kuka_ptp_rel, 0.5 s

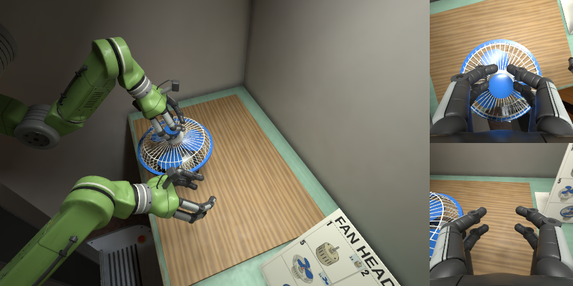R joints -23 -68 64 116 145 70 -90, 438 -109 985, 81 9 -57, 11 -99 0, 50, tips 18 -33 147, 18 33 146, -18 33 147, -18 -33 147. L joints -13 -48 87 94 53 -136 139, 435 108 1017, 42 -12 -90, -28 -96 0, 13, tips 19 16 143, 18 -14 143, -18 -28 146, -18 28 146. Torso joints 696. Base. Camera 375 -378 1505, 22 60 -76, 93 -36 -1

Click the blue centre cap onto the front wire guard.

L: PTP_REL {A1 0.08, A2 0.20, A3 -2.02, A4 0.87, A5 -1.17, A6 1.72, A7 -1.29}
L: GRIP(0.0)
L: SET_thumb({thumb_x 0.1, thumb_y 0.7, thumb_z 0.8})
L: SET_index({index_x 0.0, index_y -0.5, index_z 1.7})
L: SET_middle({middle_x 0.0, middle_y 2.3, middle_z -0.6})
L: SET_ring({ring_x 0.0, ring_y -2.2, ring_z -0.5})
